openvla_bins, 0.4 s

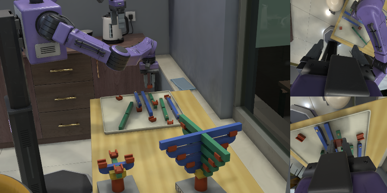R 23 -62 1927, 3 92 38, 99 -7 9, 26. L -137 -363 1837, 4 92 39, 41 34 -85, 94. Base. Camera 772, -4 -92 -39

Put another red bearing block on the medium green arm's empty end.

128 131 133 127 124 125 0 128 128 128 128 128 128 255 128 128 128
